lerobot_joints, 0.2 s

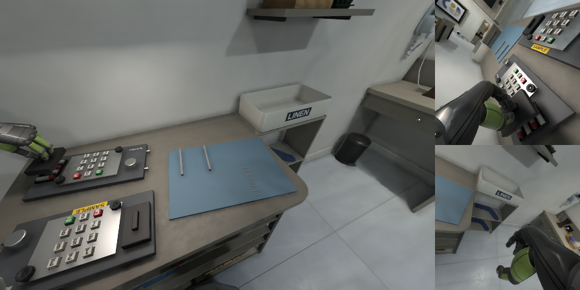R joints 139 91 -98 123 92 -94 32, 350 -382 236, -1 0 -100, 100 0 -1, 28, tips 15 17 124, 15 77 125, 6 43 74, -10 40 66, -21 39 60. L joints 88 82 -74 40 119 -100 -107, 366 655 103, 19 6 -98, -39 92 -2, 9, tips 15 -36 124, 24 -60 125, 6 -60 125, -10 -42 56, -22 -42 51. Torso joints 293. Base. Head 10 41. Camera 103 16 471, 75 13 -65, 18 -98 0
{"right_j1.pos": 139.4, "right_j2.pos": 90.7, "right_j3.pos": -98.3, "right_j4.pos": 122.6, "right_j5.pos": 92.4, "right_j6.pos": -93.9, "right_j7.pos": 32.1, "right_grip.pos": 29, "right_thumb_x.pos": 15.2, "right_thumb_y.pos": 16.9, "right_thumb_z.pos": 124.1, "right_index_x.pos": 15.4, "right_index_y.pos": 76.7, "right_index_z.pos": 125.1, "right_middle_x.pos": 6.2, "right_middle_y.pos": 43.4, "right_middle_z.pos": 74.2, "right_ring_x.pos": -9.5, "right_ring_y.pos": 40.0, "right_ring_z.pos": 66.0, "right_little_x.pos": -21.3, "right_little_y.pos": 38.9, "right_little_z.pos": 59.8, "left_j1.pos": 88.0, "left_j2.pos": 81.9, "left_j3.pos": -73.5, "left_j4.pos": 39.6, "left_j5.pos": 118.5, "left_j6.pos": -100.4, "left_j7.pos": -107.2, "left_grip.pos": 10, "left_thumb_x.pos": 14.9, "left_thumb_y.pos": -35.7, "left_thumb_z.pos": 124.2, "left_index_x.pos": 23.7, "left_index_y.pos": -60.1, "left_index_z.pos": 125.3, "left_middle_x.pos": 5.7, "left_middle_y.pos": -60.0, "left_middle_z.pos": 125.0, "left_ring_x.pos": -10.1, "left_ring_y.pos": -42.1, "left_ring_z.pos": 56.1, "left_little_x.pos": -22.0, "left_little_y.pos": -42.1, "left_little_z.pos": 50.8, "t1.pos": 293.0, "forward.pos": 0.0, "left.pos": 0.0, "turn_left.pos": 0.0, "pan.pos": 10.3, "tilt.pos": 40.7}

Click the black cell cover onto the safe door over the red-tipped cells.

{"right_j1.pos": 139.7, "right_j2.pos": 90.7, "right_j3.pos": -98.6, "right_j4.pos": 122.6, "right_j5.pos": 92.4, "right_j6.pos": -93.9, "right_j7.pos": 32.1, "right_grip.pos": 30, "right_thumb_x.pos": 15.3, "right_thumb_y.pos": 16.8, "right_thumb_z.pos": 124.5, "right_index_x.pos": 15.4, "right_index_y.pos": 76.8, "right_index_z.pos": 125.0, "right_middle_x.pos": 6.2, "right_middle_y.pos": 43.4, "right_middle_z.pos": 74.5, "right_ring_x.pos": -9.5, "right_ring_y.pos": 40.0, "right_ring_z.pos": 66.1, "right_little_x.pos": -21.5, "right_little_y.pos": 38.9, "right_little_z.pos": 60.1, "left_j1.pos": 88.0, "left_j2.pos": 79.8, "left_j3.pos": -76.5, "left_j4.pos": 32.9, "left_j5.pos": 118.8, "left_j6.pos": -99.6, "left_j7.pos": -111.8, "left_grip.pos": 0, "left_thumb_x.pos": 16.1, "left_thumb_y.pos": -49.4, "left_thumb_z.pos": 119.3, "left_index_x.pos": 22.6, "left_index_y.pos": -53.5, "left_index_z.pos": 122.8, "left_middle_x.pos": 5.8, "left_middle_y.pos": -53.9, "left_middle_z.pos": 122.2, "left_ring_x.pos": -10.2, "left_ring_y.pos": -42.3, "left_ring_z.pos": 56.0, "left_little_x.pos": -21.6, "left_little_y.pos": -42.1, "left_little_z.pos": 50.7, "t1.pos": 293.0, "forward.pos": 0.0, "left.pos": 0.0, "turn_left.pos": 0.0, "pan.pos": 10.2, "tilt.pos": 40.7}
